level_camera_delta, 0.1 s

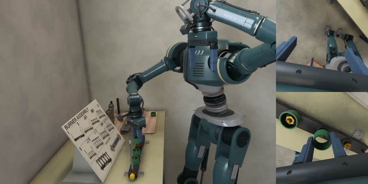R -46 541 1201, 0 100 1, -55 -1 84, 36. L 221 140 894, 0 100 -1, -39 0 92, 110. Base. Camera 615, -2 24 97, 100 8 0

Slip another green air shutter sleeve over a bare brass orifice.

R500503500500500500465 L500500500
